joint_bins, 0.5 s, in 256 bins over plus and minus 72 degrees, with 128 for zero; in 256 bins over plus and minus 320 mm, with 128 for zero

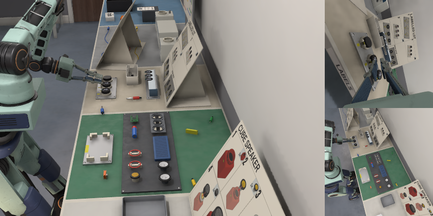R joints -69 68 27 103 -100 93 -104, 276 455 51, 94 0 -34, 34 -3 94, 13. Torso joints 370. Base. Camera 466 -1456 894, 5 88 -47, 100 -6 -2

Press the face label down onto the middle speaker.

130 131 127 126 118 132 179 24 128 128 128 128
